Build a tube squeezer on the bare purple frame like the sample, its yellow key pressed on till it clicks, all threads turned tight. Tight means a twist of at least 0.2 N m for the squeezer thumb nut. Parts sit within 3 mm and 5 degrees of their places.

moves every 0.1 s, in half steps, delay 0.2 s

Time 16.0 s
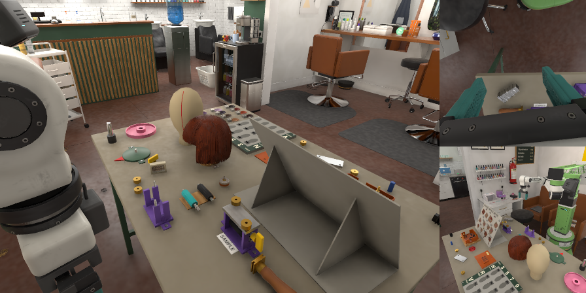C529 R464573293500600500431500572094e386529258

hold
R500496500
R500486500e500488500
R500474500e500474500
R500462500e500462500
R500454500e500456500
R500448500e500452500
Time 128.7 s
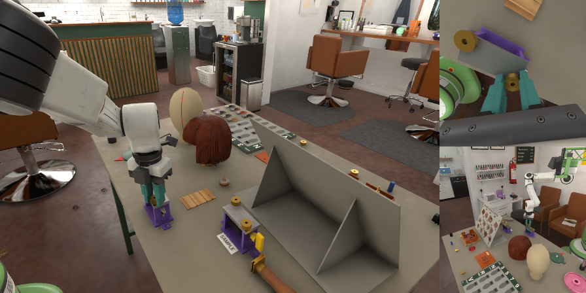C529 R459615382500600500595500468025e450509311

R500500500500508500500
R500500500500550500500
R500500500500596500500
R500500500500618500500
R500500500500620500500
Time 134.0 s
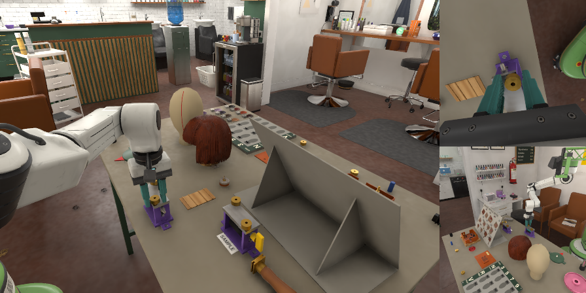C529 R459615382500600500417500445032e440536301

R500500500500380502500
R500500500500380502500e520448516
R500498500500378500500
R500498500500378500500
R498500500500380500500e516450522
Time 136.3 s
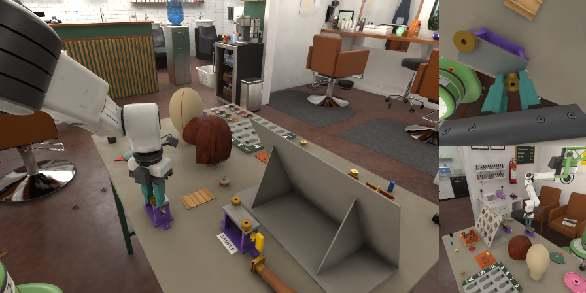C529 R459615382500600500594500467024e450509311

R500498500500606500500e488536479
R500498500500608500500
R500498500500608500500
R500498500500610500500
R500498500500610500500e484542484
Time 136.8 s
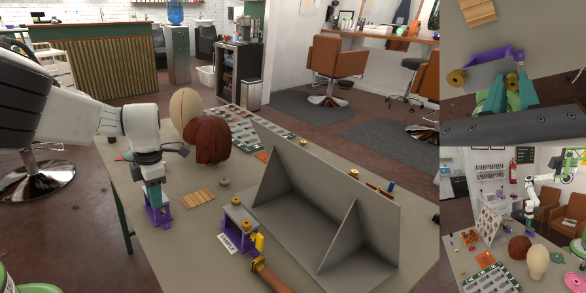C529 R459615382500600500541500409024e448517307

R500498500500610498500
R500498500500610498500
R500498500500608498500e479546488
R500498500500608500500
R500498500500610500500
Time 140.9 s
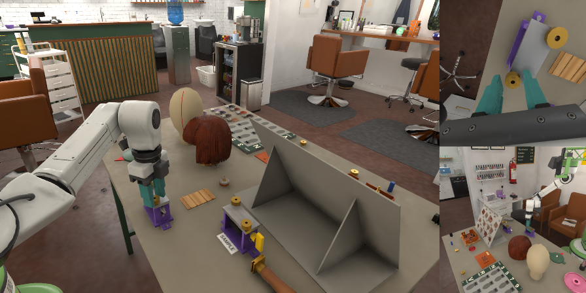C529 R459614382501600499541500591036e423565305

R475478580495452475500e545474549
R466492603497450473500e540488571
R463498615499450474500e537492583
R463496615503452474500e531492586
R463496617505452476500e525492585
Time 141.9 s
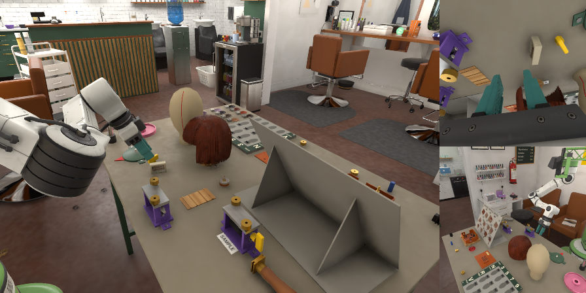C529 R444607430540590517460501592036e441554337

R468526589516456484500e496504540
R479546562513464487500e490514515
R490550531511476491500e488518497
R497542510507486495500
R500526500504494498500
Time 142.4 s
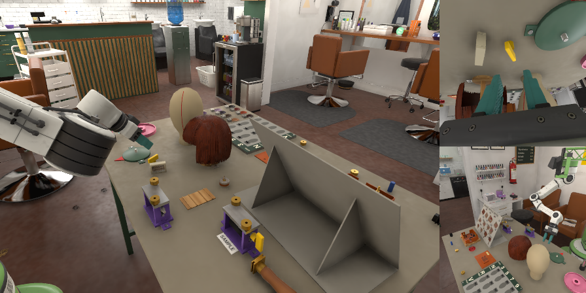C529 R435612456542579545427501568036e440555351

R500510498502498500500
hold
hold
hold
hold
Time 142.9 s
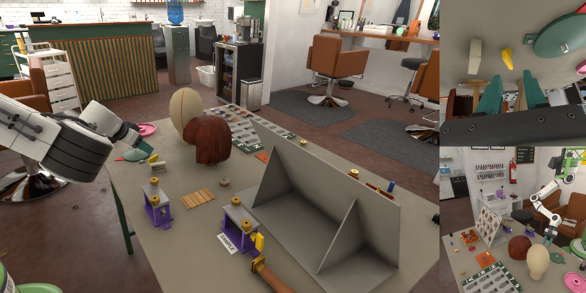C529 R434618457540577550422500563036e438558349

R502500500
hold
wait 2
R511510507500494500500
R520524516500486500500
R520536516500486500500
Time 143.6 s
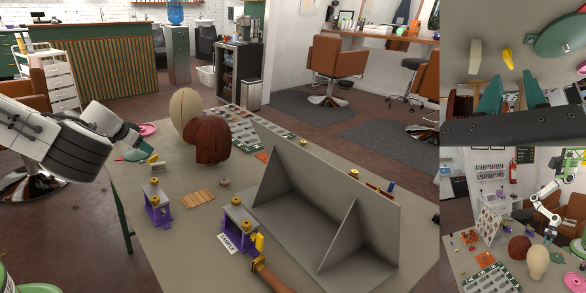C529 R435618457540577550422500562036e438558349

R515540514500488500500e497502506
R507538509e495506506
R504530502e492510503
R498516500e494508499
hold
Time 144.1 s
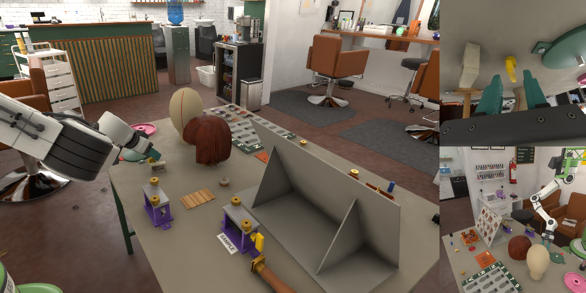C529 R439628461535577554416500555036e438558350

R500500500
hold
R500500500500500500464
hold
hold
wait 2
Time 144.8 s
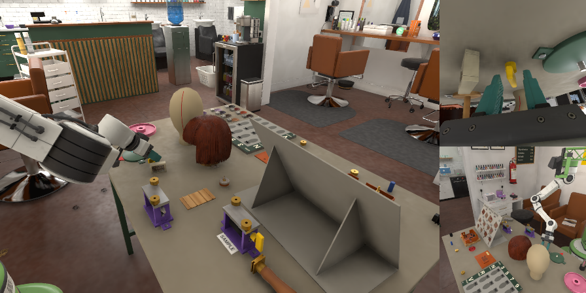C529 R439629461535577554416500555031e437559351

hold
hold
hold
R500494500
R500476500498500502500
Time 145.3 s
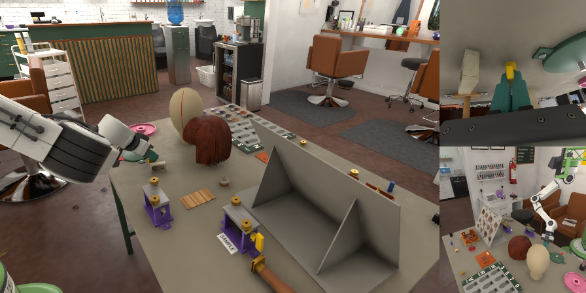C529 R439629461535577554416500555008e437559351

R500454498496500504500
R498430498491500505500e533446508
R501412494489502507500e541430511
R506412479483510512500e540426506
R515424453478522518500e532432498
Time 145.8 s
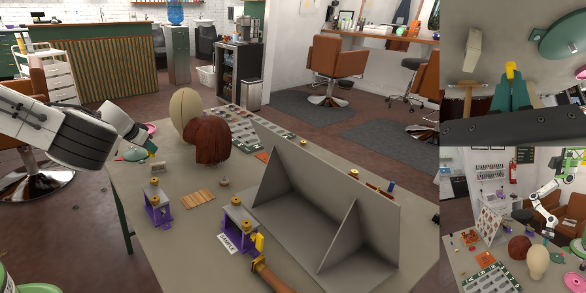C529 R439620460534579551416500555008e441553351

R526452426473536523500e524448483
R535480405471548527500e515470470
R538496396472554531500e509484459
R538500396476556534500e506490450
R536502395478556536500e502496444
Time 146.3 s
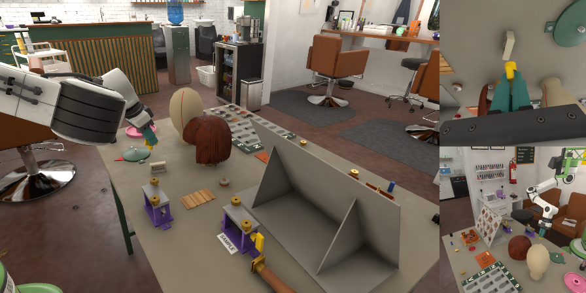C529 R445604443526594523436499577008e449538348

R534502397482556536500e499500439
R533502399486556539500e494504431
R533504401490554539500e488510428
R533508405495554542500e482514426
R530508409500554540500
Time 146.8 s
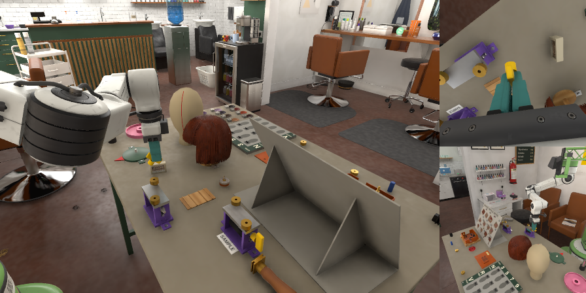C529 R454604416498600500482500598008e449537332

R532510409504554541500
R532512411508554539500
R534512413512554538500
R536514415514554536500
R538516416518552536500e456526443
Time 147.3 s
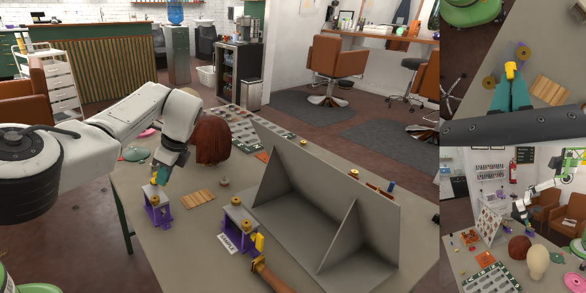C529 R463607392464592513532499595008e442543312

R537516418521552532500e455526449
R537518424523552529500e453530456
R534522433525548525500e455534469
R521536458520536518500
R504548484513524511500
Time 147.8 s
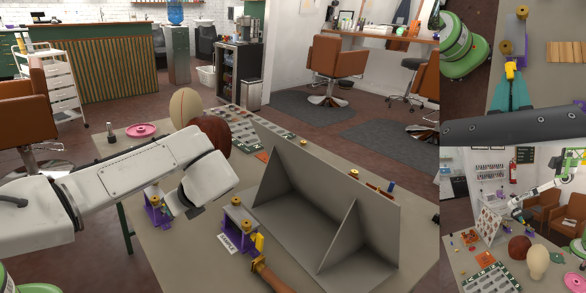C529 R472611372453575546570500572008e430551297

R491552511506512505500
R483544524502504500500
R479526530
R481510526
R488502517
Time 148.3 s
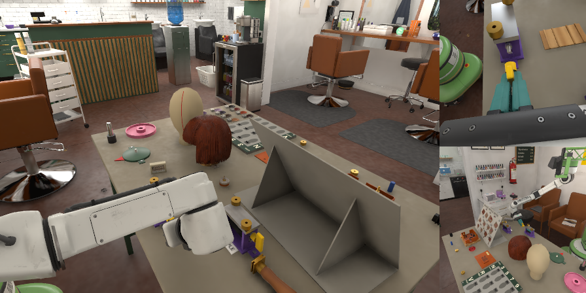C529 R473623369457564564583500556008e423560298

hold
R500498500
hold
R500498500
R497498506
R495498509
R493500511
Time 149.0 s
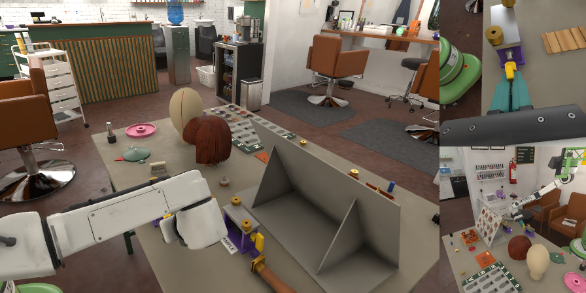C529 R470624372457564564583500556008e422561298

R495500508
R495498508
R495498508
hold
hold
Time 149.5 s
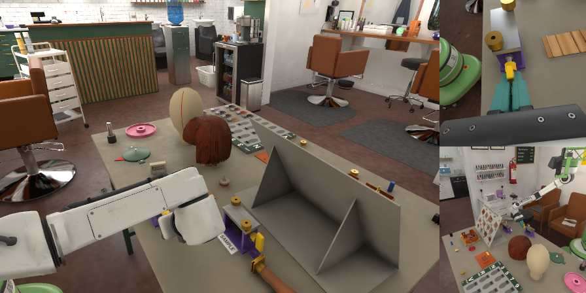C529 R469624375457564563583500556008e421562298

hold
R496500504
R493500509
R493498511e502498498
R493498509
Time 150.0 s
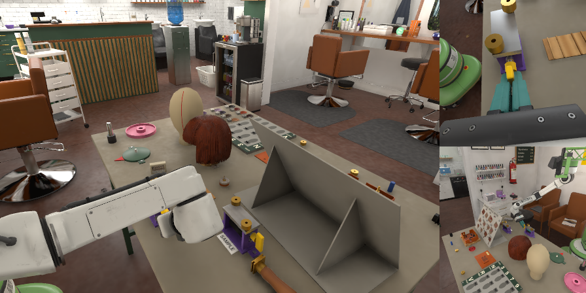C529 R468624376457564564583500556008e421563298

R493498509
R491500513
hold
R493500511
R495500506
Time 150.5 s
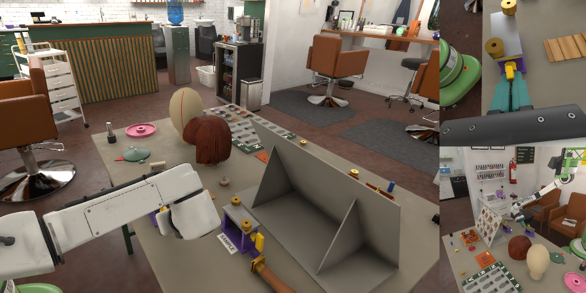C529 R467624377458565563583500556008e420562298

R500500500
R502500496
R505498492
R505498492
hold
hold
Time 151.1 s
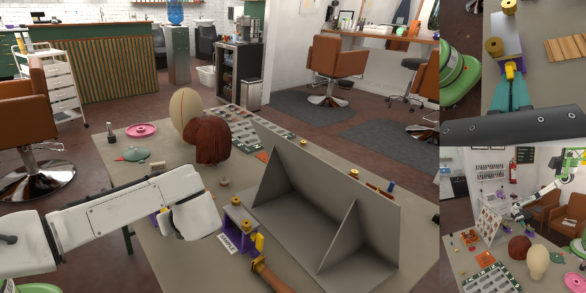C529 R468624377457564563583500556008e421562298

R502500498500500500540
R500500502500500500540
R500500502500500500540
R498500500500500500540
R498500500500500500540
R500500500500500500540
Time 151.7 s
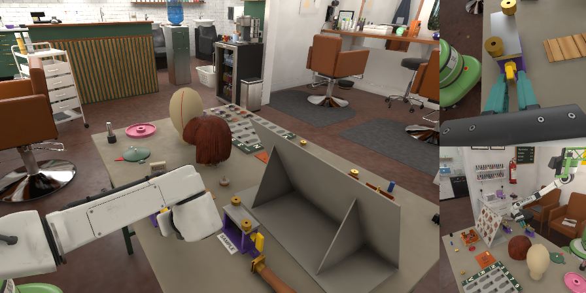C529 R468624377457564564583500556019e421562298

R500498500500500500533
R502496496
R510484485
R517470474498500500500
R522452466492500495500
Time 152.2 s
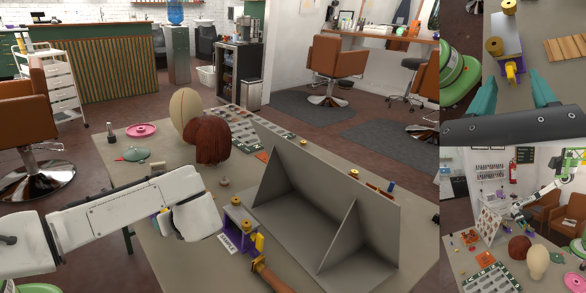C529 R468624376457564564583500556054e421562298

R522440468487500491500e510458465
R515430477479500486500
R507430489474500483500
R502442496477500485500
R502462496485500490500
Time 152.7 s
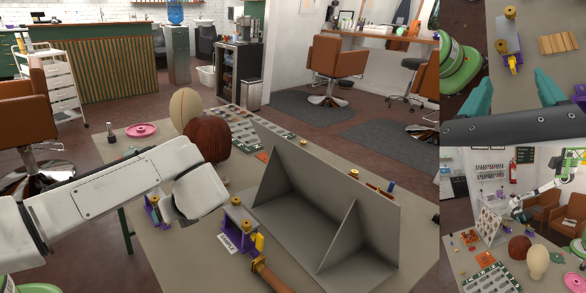C529 R473611369461572557583500556070e423554291

R500482498492500495500
R500494500
hold
hold
hold
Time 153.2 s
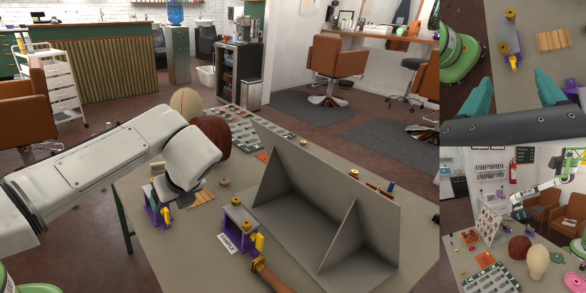C529 R473602368468582547583500556070e424547287

hold
hold
hold
hold
hold
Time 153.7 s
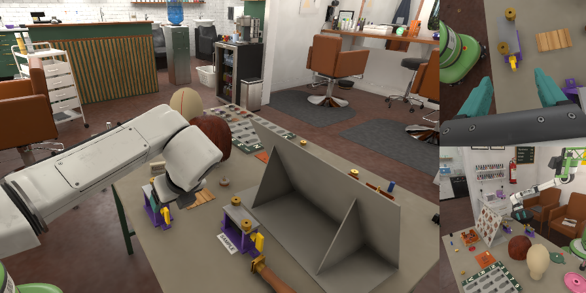C529 R473602368468582547583500556070e424547287

hold
hold
hold
hold
hold
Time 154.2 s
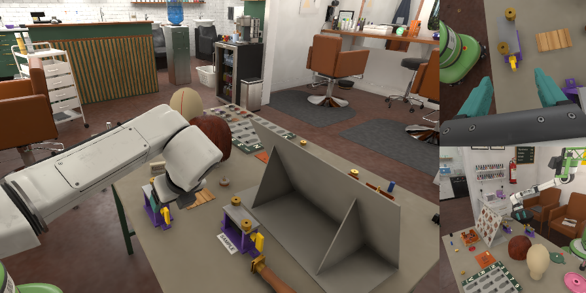C529 R473602368468582547583500556070e424547287

done
